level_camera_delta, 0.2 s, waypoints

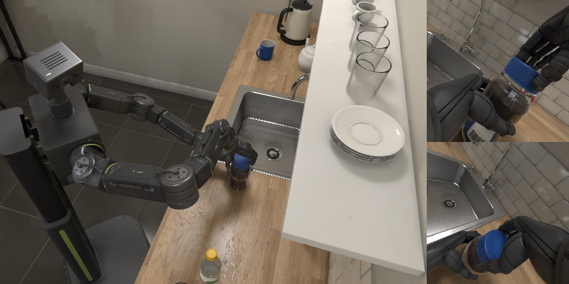R 143 1023 820, 0 100 1, 99 0 12, 58, tips 12 7 104, 19 78 106, 3 79 105, -11 73 102, -23 74 92. L 147 1104 817, 38 26 -89, -92 0 -39, 71, tips 12 1 105, 17 -86 105, 4 -79 106, -10 -79 102, -23 -81 89. Camera 1184, 3 75 66, 100 -4 0

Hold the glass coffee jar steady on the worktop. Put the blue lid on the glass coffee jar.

R500501501499516500501t500499500i500502500m500501500r500502500l500501500 L501502501500499501486t500466498i499516503m500514499r500507501l500500500
